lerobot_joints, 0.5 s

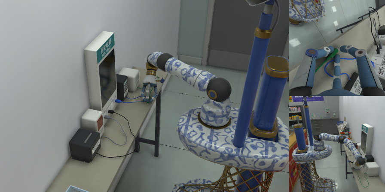R joints 28 85 -47 52 -112 -104 74, 459 -269 799, -6 70 -71, 84 43 35, 20, tips 0 -17 146, 16 9 146, -15 11 147. Torso joints 556. Base. Camera 65 1328 1977, 21 -79 -57, -97 -26 0
{"j1.pos": 28.1, "j2.pos": 85.4, "j3.pos": -46.9, "j4.pos": 52.5, "j5.pos": -112.5, "j6.pos": -104.2, "j7.pos": 74.0, "grip.pos": 14, "thumb_x.pos": 0.0, "thumb_y.pos": -17.3, "thumb_z.pos": 145.8, "index_x.pos": 15.7, "index_y.pos": 9.2, "index_z.pos": 146.3, "middle_x.pos": -15.4, "middle_y.pos": 10.6, "middle_z.pos": 146.9, "t1.pos": 556.4, "forward.pos": 0.0, "left.pos": 0.0, "turn_left.pos": 0.0}

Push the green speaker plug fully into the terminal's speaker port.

{"j1.pos": 30.5, "j2.pos": 86.9, "j3.pos": -46.8, "j4.pos": 47.6, "j5.pos": -112.3, "j6.pos": -105.3, "j7.pos": 76.0, "grip.pos": 16, "thumb_x.pos": 0.0, "thumb_y.pos": -20.5, "thumb_z.pos": 147.1, "index_x.pos": 16.1, "index_y.pos": 9.3, "index_z.pos": 146.4, "middle_x.pos": -17.6, "middle_y.pos": 8.4, "middle_z.pos": 146.8, "t1.pos": 556.2, "forward.pos": 0.1, "left.pos": 0.0, "turn_left.pos": 0.0}
